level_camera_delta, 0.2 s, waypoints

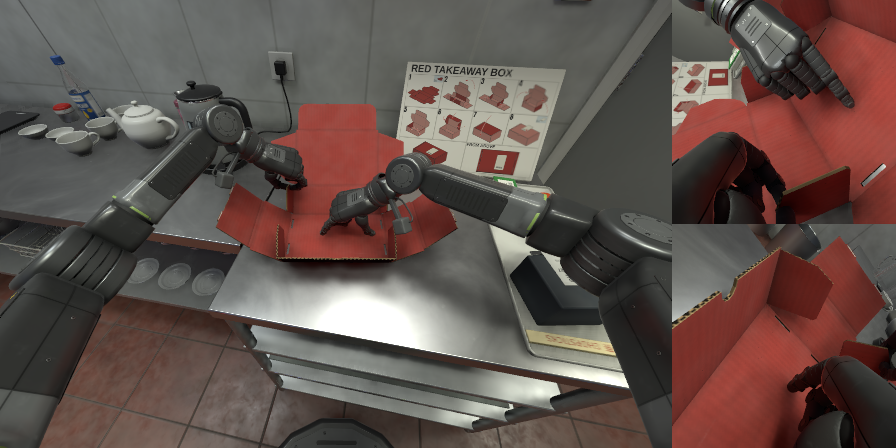R 23 465 411, -4 98 18, -100 -4 1, 76, tips 15 -17 120, 15 103 125, 6 44 74, -10 40 66, -21 39 60. L -113 405 507, 1 94 35, -100 0 1, 0, tips 18 -37 106, 19 -51 108, 6 -45 63, -10 -42 57, -22 -41 51. Base. Head 0 38. Camera 1276, 0 73 69, 100 0 0

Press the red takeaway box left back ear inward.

R505519499498500496485t502501500i503488503m500500500r500500499l500500499 L499502484500500500500t502482488i504519485m500500500r500499499l500500500 B500500500 E501500
